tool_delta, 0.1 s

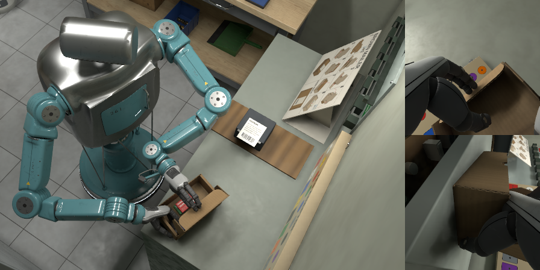R 2 1340 331, 55 62 -56, 76 -8 65, 5, tips 14 33 125, 20 52 126, 4 54 125. L 61 1216 386, 56 49 -66, -32 87 37, 49, tips 15 -14 124, 21 -79 126, 6 -78 126. Base. Camera 2209, 7 88 47, 100 -8 0

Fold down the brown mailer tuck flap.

R509497509500495499495t502514496i500492497m500498498 L500503504499500500497t500500500i500501500m499505499 B500500500
